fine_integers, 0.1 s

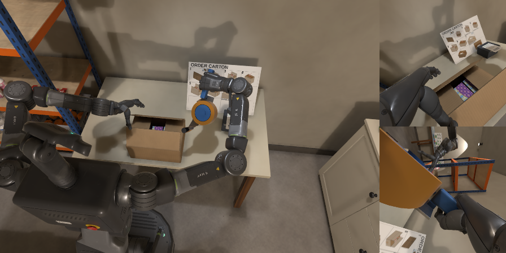R 567 -371 1206, 71 30 -63, -17 95 26, 0, tips 35 61 104, 20 35 72, 5 33 71, -9 29 69, -22 29 69. L 449 -56 1055, -4 -34 -94, -98 21 -3, 96, tips 15 22 117, 21 -116 118, 4 -117 119, -13 -117 116, -28 -114 96. Base. Camera -264 -407 2047, 57 7 -82, 12 -99 0
56702,-37060,120567,-714,22876,3913,0,3533,6141,10400,1973,3512,7192,544,3268,7143,-889,2944,6950,-2156,2886,6923,44914,-5576,105498,18057,-22382,3531,9600,1497,2222,11742,2105,-11591,11823,428,-11725,11907,-1304,-11748,11551,-2796,-11357,9550,0,0,0

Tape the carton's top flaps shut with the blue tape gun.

55915,-40963,122028,-1342,22179,4145,0,3399,6481,10235,1973,4511,5292,509,4470,5594,-1003,3938,4739,-2104,3810,4434,44867,-5572,105594,18115,-22328,3480,9600,1458,2201,11771,2104,-11597,11818,437,-11733,11907,-1303,-11660,11533,-2796,-11394,9539,16,-14,-2
